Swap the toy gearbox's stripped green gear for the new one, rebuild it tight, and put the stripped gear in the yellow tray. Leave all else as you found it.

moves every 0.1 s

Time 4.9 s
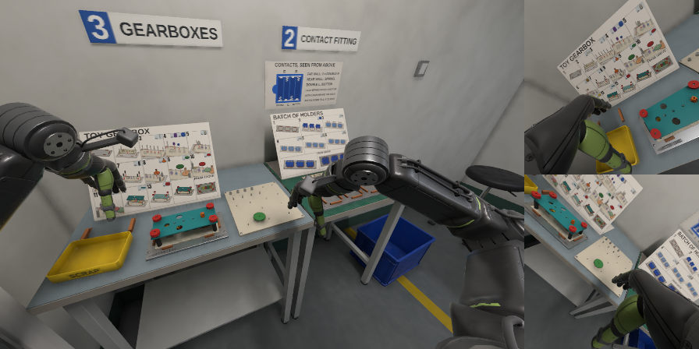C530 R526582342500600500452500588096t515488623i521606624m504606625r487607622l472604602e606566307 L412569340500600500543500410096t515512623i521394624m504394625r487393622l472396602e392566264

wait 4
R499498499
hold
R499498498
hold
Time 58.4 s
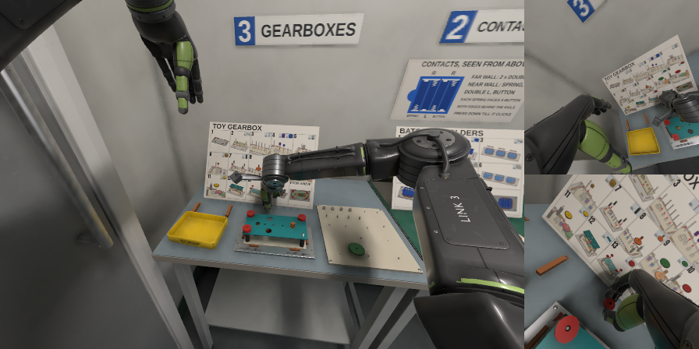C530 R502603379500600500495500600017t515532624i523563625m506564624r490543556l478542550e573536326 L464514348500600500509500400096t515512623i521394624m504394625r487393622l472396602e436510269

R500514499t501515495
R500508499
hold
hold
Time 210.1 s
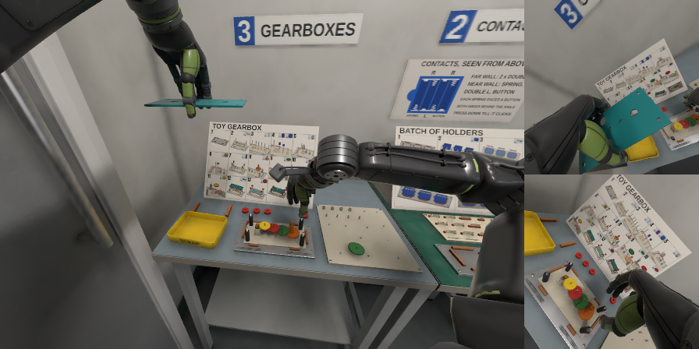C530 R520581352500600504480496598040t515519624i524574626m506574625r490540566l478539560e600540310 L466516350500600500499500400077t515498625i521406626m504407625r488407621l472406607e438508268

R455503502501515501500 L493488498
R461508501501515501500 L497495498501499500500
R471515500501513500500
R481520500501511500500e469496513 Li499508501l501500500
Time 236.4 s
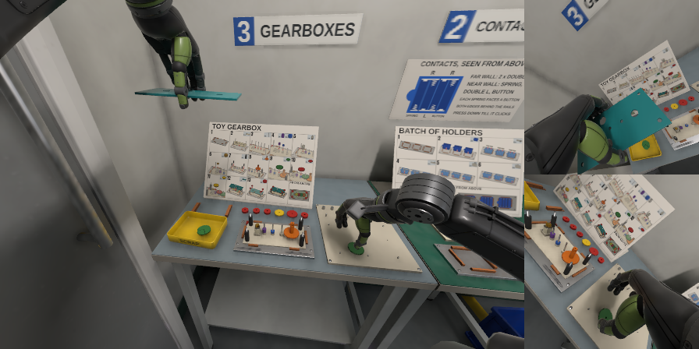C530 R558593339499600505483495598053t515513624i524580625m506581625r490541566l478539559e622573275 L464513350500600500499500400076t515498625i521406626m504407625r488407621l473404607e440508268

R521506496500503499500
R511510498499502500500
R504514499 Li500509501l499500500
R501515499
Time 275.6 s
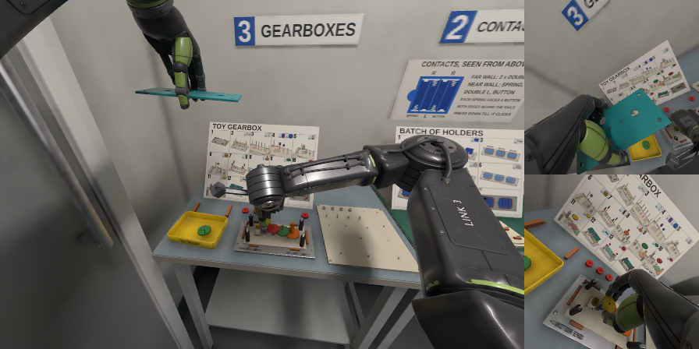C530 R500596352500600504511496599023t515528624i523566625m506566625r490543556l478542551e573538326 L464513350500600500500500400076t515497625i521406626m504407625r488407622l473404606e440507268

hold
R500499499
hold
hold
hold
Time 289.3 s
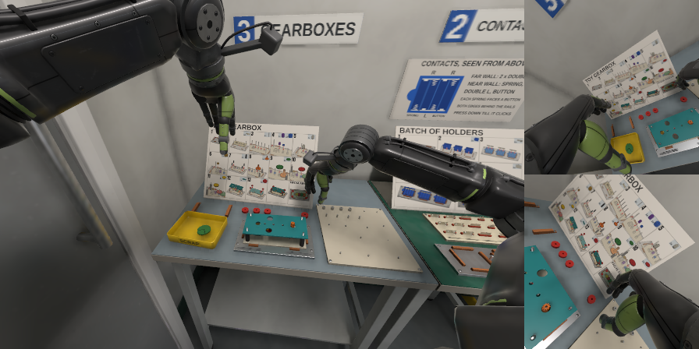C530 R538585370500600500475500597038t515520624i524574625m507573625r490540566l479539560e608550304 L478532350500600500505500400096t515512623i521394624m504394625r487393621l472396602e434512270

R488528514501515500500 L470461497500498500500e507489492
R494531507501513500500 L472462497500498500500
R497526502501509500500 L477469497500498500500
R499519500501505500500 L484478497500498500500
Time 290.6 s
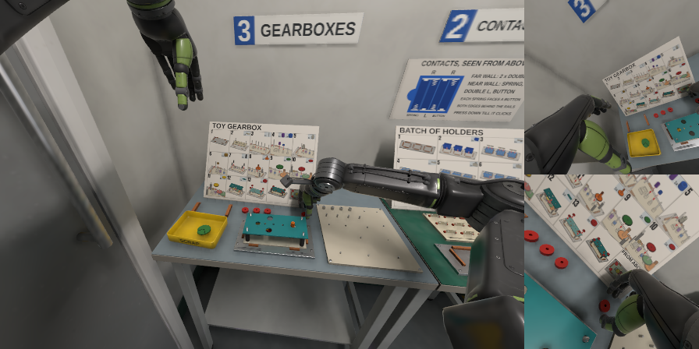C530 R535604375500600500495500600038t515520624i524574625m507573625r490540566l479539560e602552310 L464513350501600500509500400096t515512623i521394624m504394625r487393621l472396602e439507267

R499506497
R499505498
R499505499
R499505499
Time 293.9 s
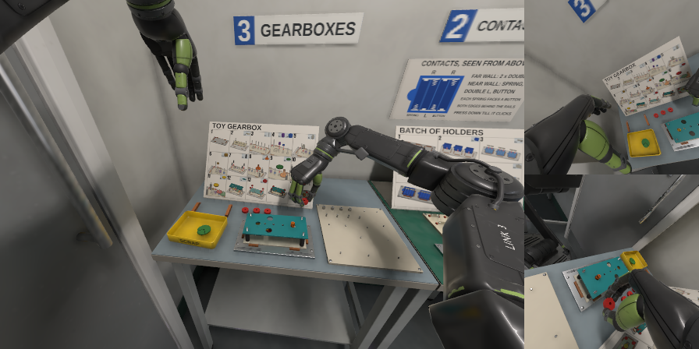C530 R531587366500600500412500453016t515532624i524563625m506564625r490543556l478542551e591549319 L464513349501600500509500400096t515512623i521394624m504394625r487393621l472396602e439507267

R495499486499456500500
R495500487499456500500e469496516
R495501489499458500500
R496501491500462499500
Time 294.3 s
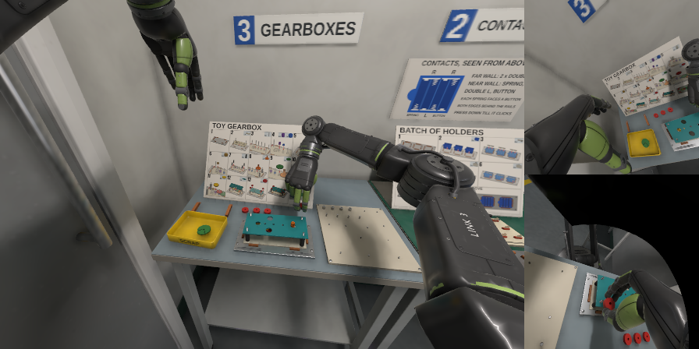C530 R529588361499600500452499412016t515532624i524563625m506564625r490543556l478542551e578547326 L464513349501600500509500400096t515512623i521394624m504394625r487393621l472396602e440507267

R497503492500467499500
R498505493499470500500
R499505494499476500500
R499506496500484500500
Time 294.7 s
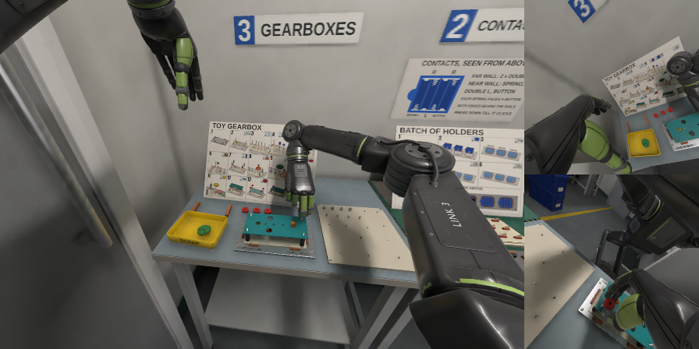C530 R528590358500600500502500400016t515532624i524563625m506564625r490543556l478542551e571541328 L464513349501600500509500400096t515512623i521394624m504394625r487393621l472396602e440507267

R499505498500491500500
hold
hold
hold
R500499499
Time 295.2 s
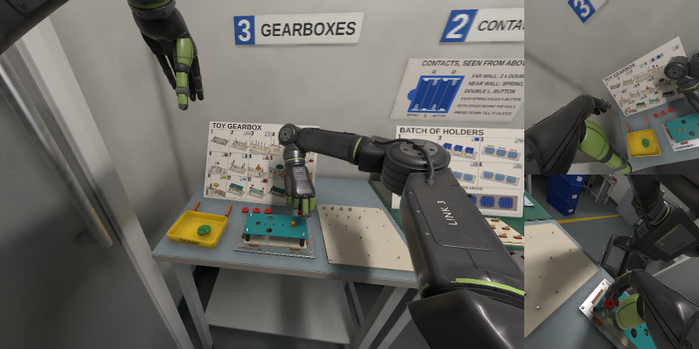C530 R528592358500600500510500401016t515532624i524563625m506564625r490543556l478542551e570541328 L464513349501600500509500400096t515512623i521394624m504394625r487393621l472396602e440507267

R501500499t503519493m500489495
R501501499
R501501499
hold
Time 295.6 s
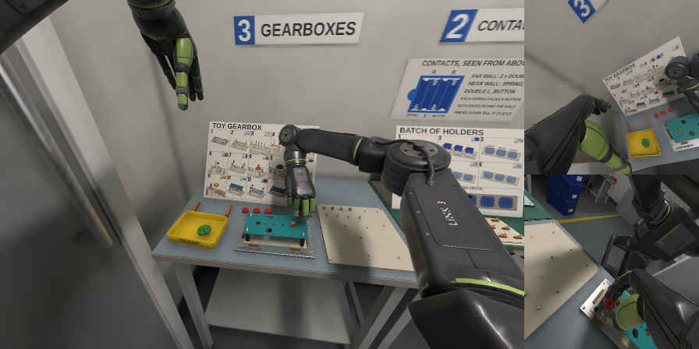C530 R528593358500600500510500401016t516532624i524563625m506563625r490543556l478542551e570541328 L464513349501600500509500400096t515512623i521394624m504394625r487393621l472396602e440507267

R500500499
hold
R499500498
R499500498
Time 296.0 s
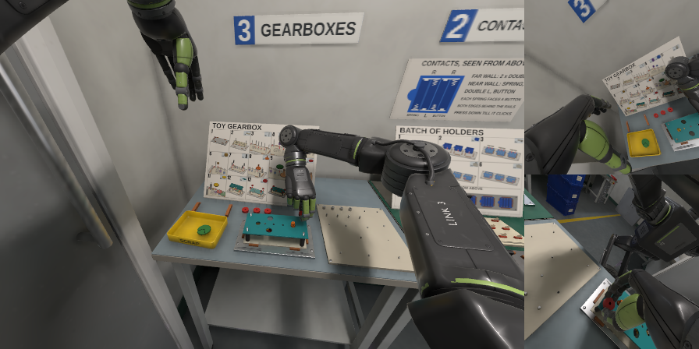C530 R528593358500600500510500401016t516532624i524563625m506563625r490543556l478542551e570542328 L464513349501600500509500400096t515512623i521394624m504394625r487393621l472396602e440507267

R500501499
R500501499
hold
R499500499
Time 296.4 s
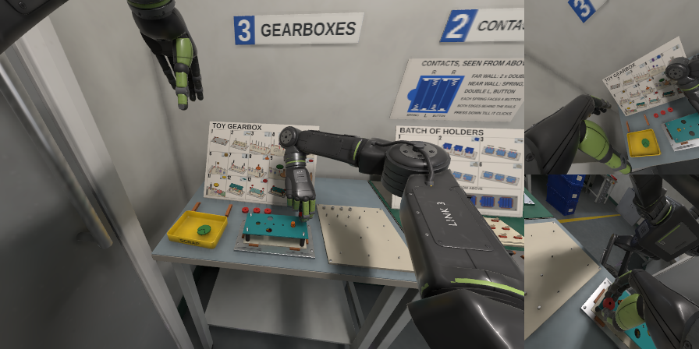C530 R528594358500600500510500401016t516532624i524563625m506563625r490543556l478542551e570542328 L464513349501600500509500400096t515512623i521394624m504394625r487393621l472396602e440507267

R499501499
hold
R500500498
hold
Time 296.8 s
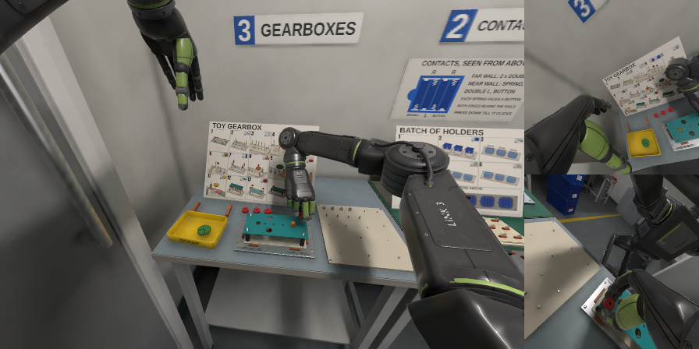C530 R528595358500600500510500401016t516532624i524563625m506563625r490543556l478542551e570542328 L464513349501600500509500400096t515512623i521394624m504394625r487393621l472396602e440507267

hold
hold
R500498499500506500500t501518494m500490496e501497499
R500499498501516500500
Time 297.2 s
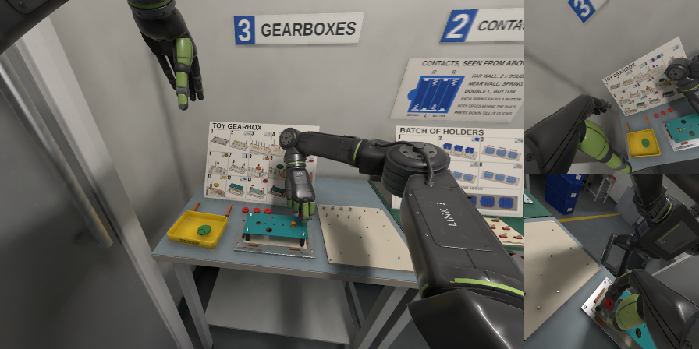C530 R528595358500600500509500400017t516532624i524563625m506563625r490543556l478542551e571542328 L464513349501600500509500400096t515512623i521394624m504394625r487393621l472396602e440507267

R500499498501531499500t501517495m499491497
R500500498501545499500e530502488
R500500498501551500500t502517495i499492497
R499500497501552500500m500492497
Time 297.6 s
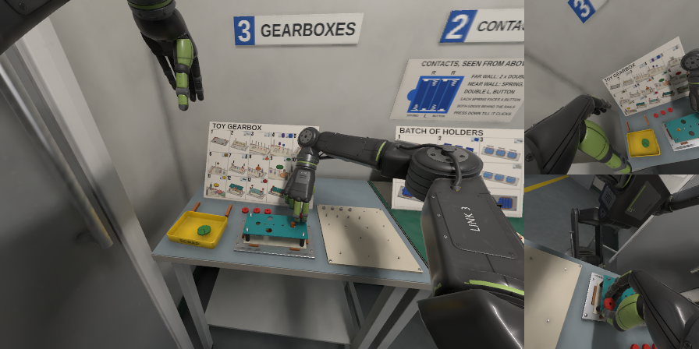C530 R528595358501600500449500414017t514531624i524562625m506563625r490543556l478542551e582543323 L464513349501600500509500400096t515512623i521394624m504394625r487393621l472396602e439507267

R499501497501553500500t503517495e544506474
R499501497501553499500
R499502497501553499500
R499502497501552499500
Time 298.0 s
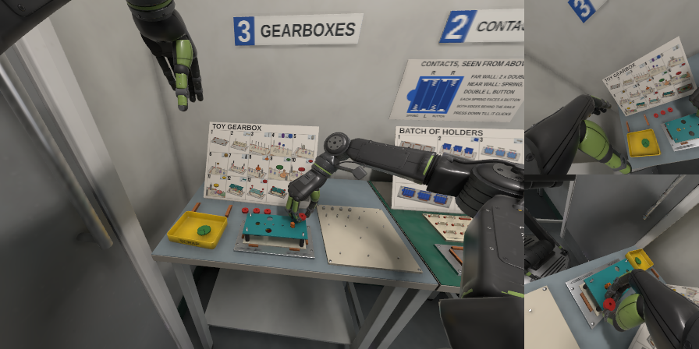C530 R528595358501600500403501477017t514530624i524561624m506563624r490543556l478542551e600546312 L464514350501600500509500400096t515512623i521394624m504394625r487393621l472396602e439507267

R499502497502548499500e527509473
R499502497502545499500
R499502498501543499500
R499503498501542499500
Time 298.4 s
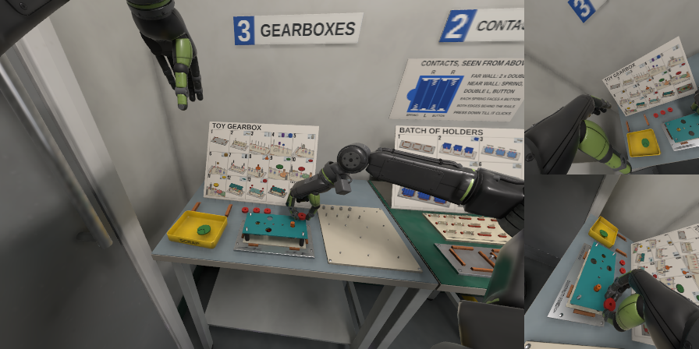C530 R528594358500600500410500544017t513530624i524561624m506563624r490543556l478542551e609549303 L464513350501600500509500400096t515512623i521394624m504394625r487393621l472396602e439507267

R499503498501541499500
R499502498501542499500t505517494i498494498e499502502
R500502498501544498500
R500502498501546498500e485492517
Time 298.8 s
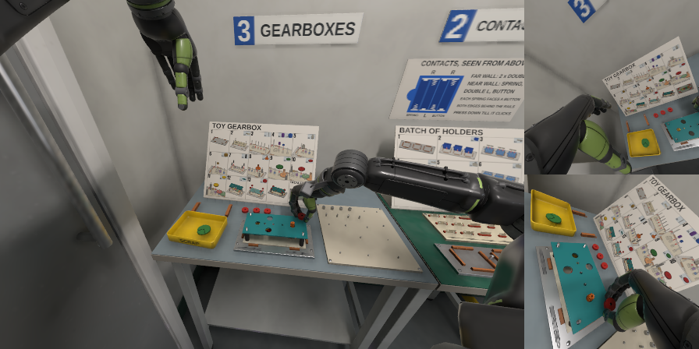C530 R528594358499600500446500584017t514531624i523562624m506564625r490543556l478542551e609549303 L464513350501600500509500400096t515512623i521394624m504394625r487393621l472396602e439507267

R499501499501549498500
R499501499501551498500
R499500499502552498500
R499500499501553498500e453476530
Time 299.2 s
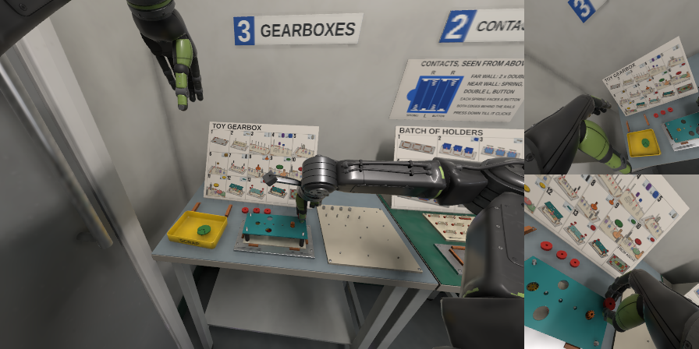C530 R527595358499600500526500596017t515531623i523563625m506564625r490543556l478542551e596542314 L464513350500600500509500400096t515512623i521394624m504394625r487393621l472396602e439507267

R499499500501553498500
R499499500501553497500e452482522
R499499500501553498500e453483517
R499498500501553498500e457481511
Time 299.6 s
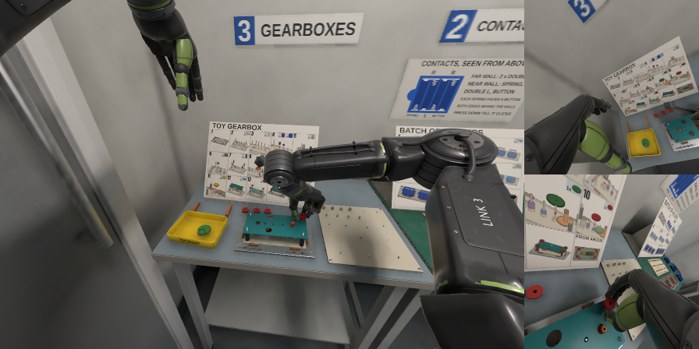C530 R527595358499600500587501548017t516532623i523563625m506564625r490543556l478542551e577534323 L464513350501600500509500400096t515512623i521394624m504394625r487393621l472396602e440507267

R499498500501553498500t502515496e462485508
R499498500501543498500
R499498499500522499500
hold
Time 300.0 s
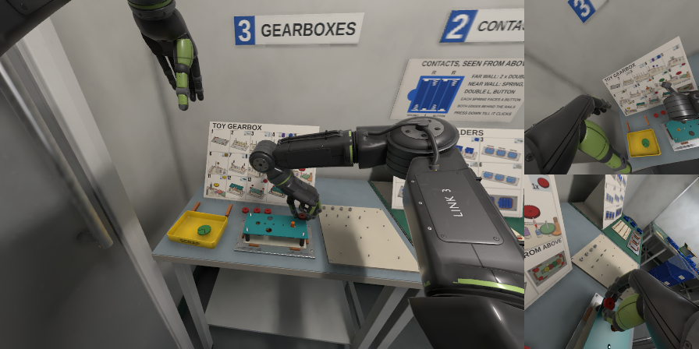C530 R527595358500600500600500491017t515532624i523563625m506564625r490543556l478542551e566531326 L464514350501600500509500400096t515512623i521394624m504394625r487393621l472396602e440507267

hold
hold
R499498499500493500500t501509498i499495499m500495498
R499499499500484500500t500501500i500499500m500499500
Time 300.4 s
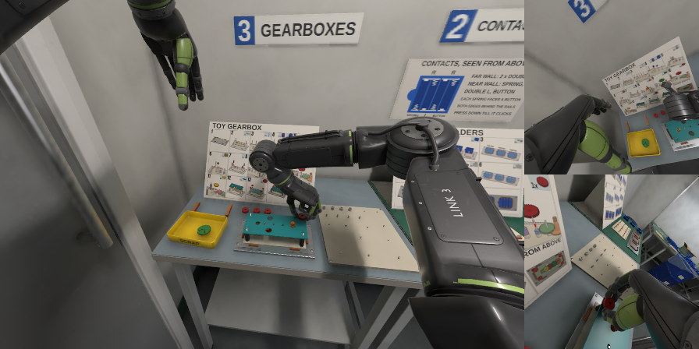C530 R527595358500600500600500492017t516532624i523563625m506564625r490543556l478542551e566531326 L464513349501600500509500400096t515512623i521394624m504394625r487393621l472396602e440507267

R500499499499469500500t500498500i500502500m500502500e513494494
R500498499499455500500t499496500i500504500m500504500
R500499499499449501500t499496500m500504500
R500499499499448501500i500502500e539504484
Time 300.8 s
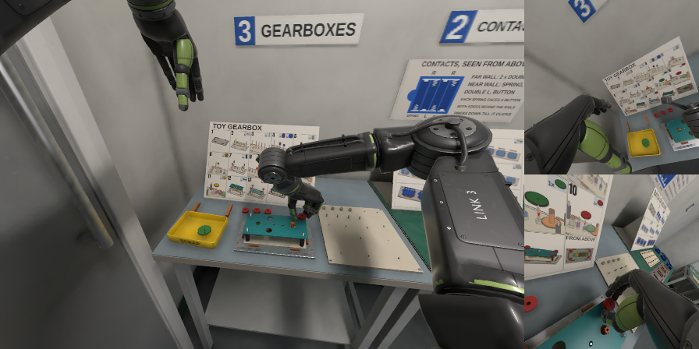C530 R527595358500600500585500553025t515528624i523567625m506568625r490543556l478542551e576530322 L464514349501600500509500400096t515512623i521394624m504394625r487393621l472396602e440507267

R500498498499448501500t500498500r500499502l500499501
R499498498499447501500t500498500i500501500r500498506l500500503e548523479
R499499498499447501500r500499504l500499504
R500500498499448500500r500497504l501498506
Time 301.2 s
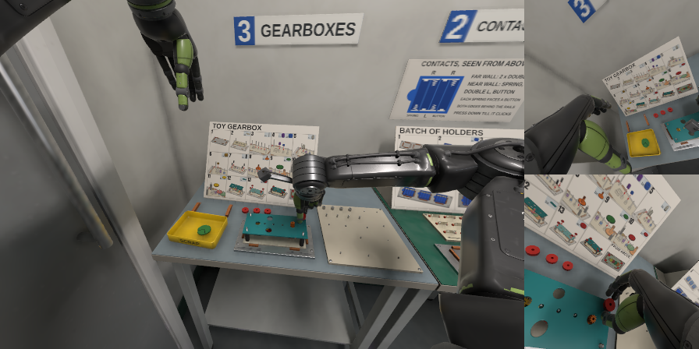C530 R527595358500600500531501595028t515526624i523568625m506569625r490542559l478541553e596538313 L464513350501600500509500400096t515512623i521394624m504394625r487393621l472396602e440507267

R499499498499449501500t500499500r500498504
R499499498499451501500
R500500499499454501500l500500502
R500500499499456501500r500500502
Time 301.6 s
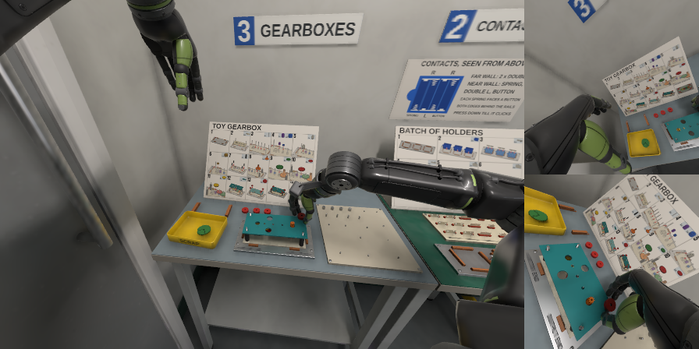C530 R527594358501600500450500587029t515525624i523569625m506569625r490539564l479539558e608548303 L464513350501600500509500400096t515512623i521394624m504394625r487393621l472396602e439507267

R499499499498457501500i501501500
R499499499498458502500r500501501
R500499499499457502500r500501501
R501498499499455501500
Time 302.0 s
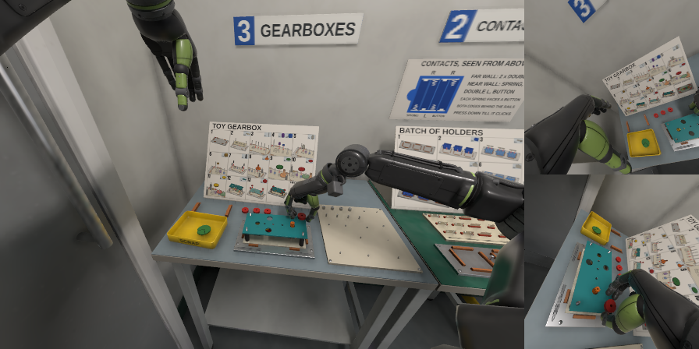C530 R527595358500600500408500540030t515525624i524569625m506569625r490540566l478539559e608550303 L464514350501600500509500400096t515512623i521394624m504394625r487393621l472396602e439507267

R500498498499453501500
R500498499499450501500
R500497499499448501500
R500497499499447501500
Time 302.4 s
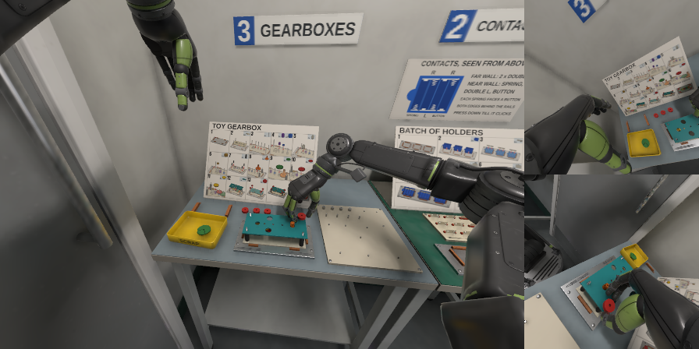C530 R528594358500600500405500468030t515525624i524570625m506569625r490540566l478539559e598548314 L464514350501600500509500400096t515512623i521394624m504394625r487393621l472396602e439507267

R501497499500447501500
R501498499500447500500e458495527
R501499499499447500500e456492524
R501499500499447499500
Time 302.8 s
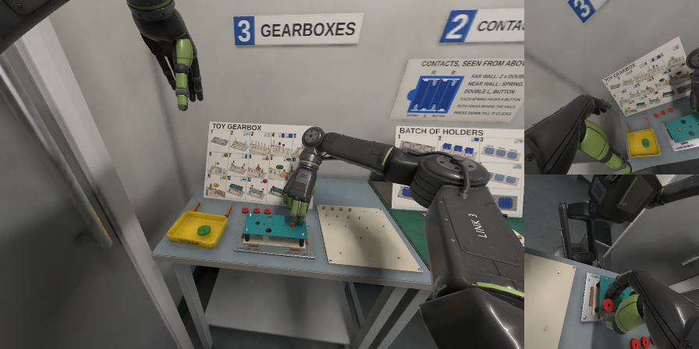C530 R528595358499600500456500410030t515525624i524570625m506569625r490540566l478539559e581546324 L464514349501600500509500400096t515512623i521394624m504394625r487393621l472396602e439507267

R501499500499448499500e463494514
R501499499499461499500
R500498499500482499500
hold
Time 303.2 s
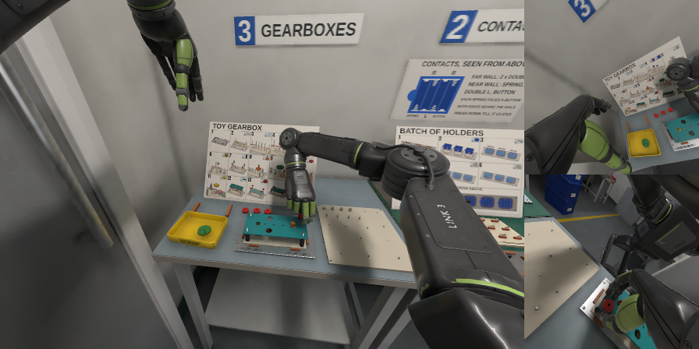C530 R528595358499600499510499401030t515525624i524570625m506569625r490540566l478539559e571544328 L464514349501600500509500400096t515512623i521394624m504394625r487393621l472396602e439507267

R501499499
hold
hold
hold
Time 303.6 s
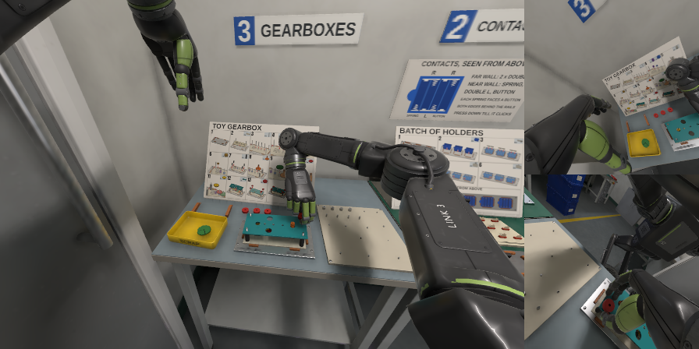C530 R528595358500600500510500401030t515525624i524570625m506569625r490540566l478539559e571544328 L464514349501600500509500400096t515512623i521394624m504394625r487393621l472396602e439507267

R499500499
hold
hold
Rt500501500i500499500m500499500
R500498498t500504500i500495500m500495500
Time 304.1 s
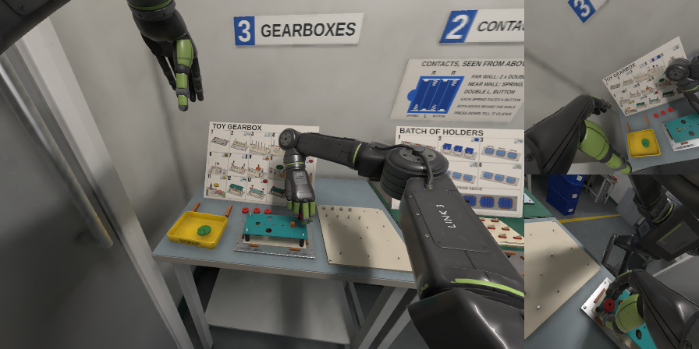C530 R528595358500600500510500401029t515525624i524569625m506569625r490540566l478539559e571544328 L464514349501600500509500400096t515512623i521394624m504394625r487393621l472396602e439507267

hold
R499498498501501500500t500504500i500495500m500495500
R499499499501503500500t500499500i499500500m500499500
R500499499500506500500t500505499i499498500m500498499r500500499
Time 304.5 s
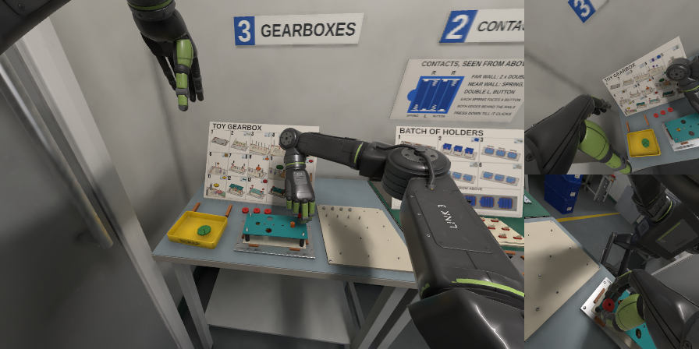C530 R528595358500600500507500400022t515527624i524565625m506564626r490540566l478539559e571544328 L464514349501600500509500400096t515512623i521394624m504394625r487393621l472396602e439507267

R500499499500511500500t501512497i499496499m500495498r500500497l500500498
R500499498501521500500t501509498i500496499m500496498l501500497e511501497
R500499498501532500500i500497499m500495498r500500497
R500499498501543500500t501508498i500496499m500494498r500500497l501501498e530502487
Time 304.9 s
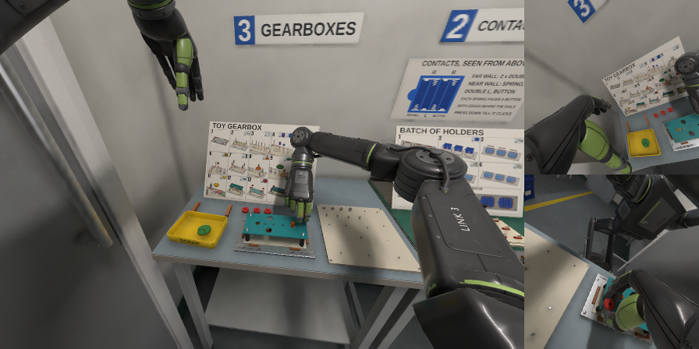C530 R528595358500600500469500405018t515530624i524563625m506563625r490540563l479540557e577545326 L464513349501600500509500400096t515512623i521394624m504394625r487393621l472396602e440507267

R499500498501551500500t501510498i499496499m500493498r500500497l501500498
R499500497501554500500t501512497i499495499r500500497l500500498e543503476
R499500497501555500500t502515496i499494498m499492497r500500497l500500498
R499501498501555499500t502517495l500500498
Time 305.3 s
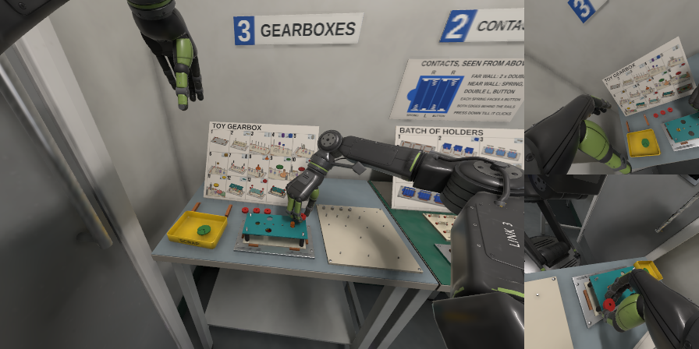C530 R528595358501600500410501457017t515529624i523561625m506562625r490540559l479540554e594546317 L464513349501600500509500400096t515512623i521394624m504394625r487393621l472396602e439507267

R499501498501554499500t503518494i499494498m499492497r500501498l500501498
R499502498501551500500m500492497r500501498l500501498e531509471
R499502498501548500500
R499502498501545499500
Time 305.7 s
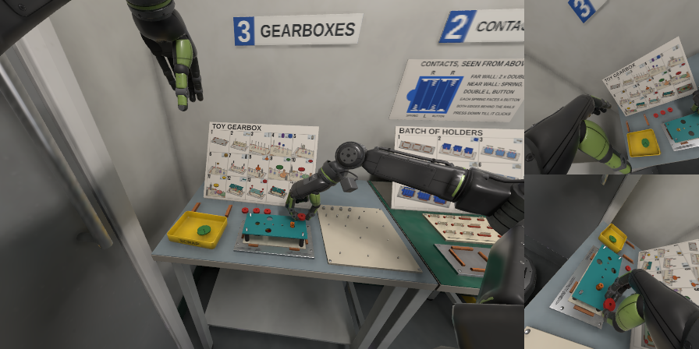C530 R528595358500600500405500530017t515530624i523561625m506562625r490541557l479541552e607550305 L464514350501600500509500400096t515512623i521394624m504394625r487393621l472396602e439507267

R499502498501544499500r499501499l500501499
R499502498502543499500
R499501498502542498500
R499501498501542498500r500502499
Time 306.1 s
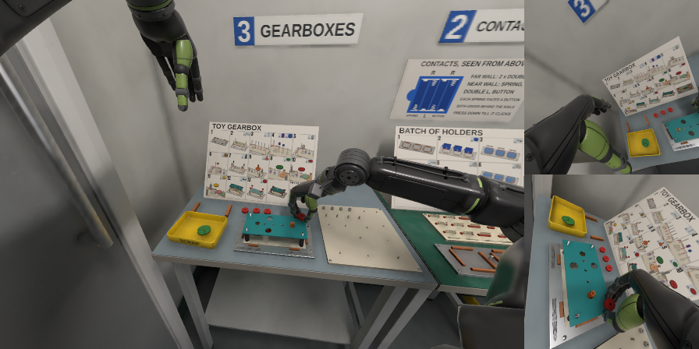C530 R528595358500600500441500580017t515530624i523561625m506563625r490542556l478542551e610551302 L464514350501600500509500400096t515512623i521394624m504394625r487393621l472396602e439507267

R499501499501545499500
R499501499501549499500
R500500499501552498500
R500500499501553498500
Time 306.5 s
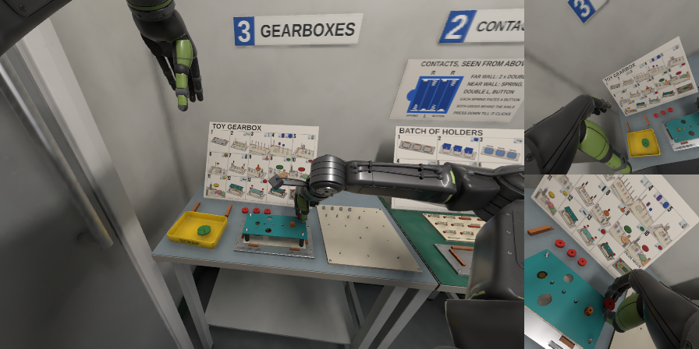C530 R527595358499600500510501599017t515531624i524562625m506563625r490543555l478542551e602546310 L464514350501600500509500400096t515512623i521394624m504394625r487393621l472396602e439507267

R499500499502554498500e456478531
R499499499502555498500
R500498499501555498500e450481524
R500498500500555498500e453477517
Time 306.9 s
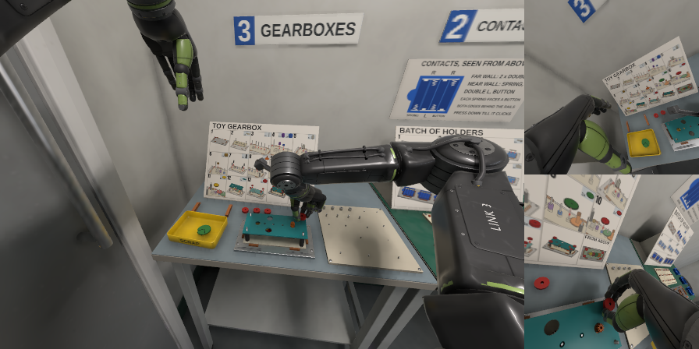C530 R527595358499600500580501561017t516531624i524562625m506563625r490543555l478542551e583537322 L464513350501600500509500400096t515512623i521394624m504394625r487393621l472396602e440507267

R500498500501555498500e456476511
R500498500501555498500e461485509
R499497499501546498500e469488505
R499498499500524499500
